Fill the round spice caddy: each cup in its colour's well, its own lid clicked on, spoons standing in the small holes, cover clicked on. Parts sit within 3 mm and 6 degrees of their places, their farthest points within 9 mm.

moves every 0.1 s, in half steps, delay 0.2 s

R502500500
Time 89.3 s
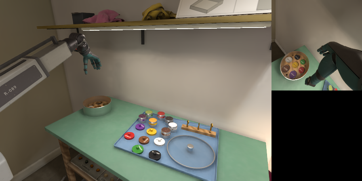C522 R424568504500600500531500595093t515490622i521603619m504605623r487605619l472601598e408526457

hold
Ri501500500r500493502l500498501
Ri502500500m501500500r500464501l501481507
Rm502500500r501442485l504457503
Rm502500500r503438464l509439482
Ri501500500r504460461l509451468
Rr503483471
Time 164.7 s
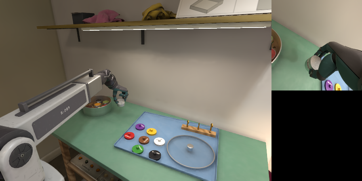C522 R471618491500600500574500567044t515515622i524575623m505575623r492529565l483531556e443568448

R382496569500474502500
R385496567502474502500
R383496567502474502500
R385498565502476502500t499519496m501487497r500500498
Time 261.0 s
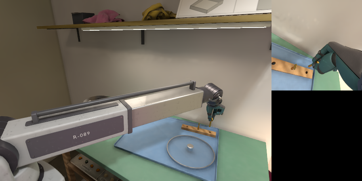C522 R600623441500600501567499574000t516540622i523551620m507555623r492529569l484530561e562574407

R377460539498518500500
R370480544500522500500
R368496544500526500500r500501498l501501500
R366502545500526502500
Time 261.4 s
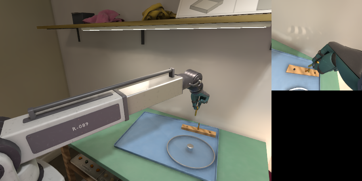C522 R578610448500600500574500567000t516540622i523551620m507555623r492528567l483530559e542561413

R364504545500526502500
R368504544500526502500
R366504543500526500500r499500497
R366506545500526500500
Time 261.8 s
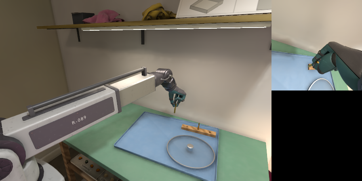C522 R550610457500600500586500551000t516540622i523551620m507555623r492529566l483531558e513561422

R366506545500526502500
R368506544500526502500
R368504544500526502500
R368504544500526502500
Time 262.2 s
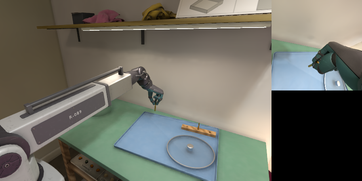C522 R522611466501600500594499534000t516540622i523551620m507555623r492529565l483531558e486562432

R368506544500526502500
R368506544500526502500
R366506543500526502500
R366506545499526504500
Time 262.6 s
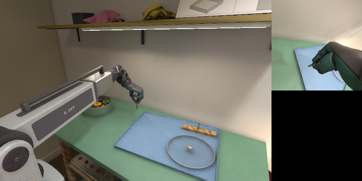C522 R495612474501600500599499516000t516540622i523551620m507555623r492529565l483531558e461563442

R368506546499526504500
R368506546499526504500
R368506544500526502500
R368506544500526502500
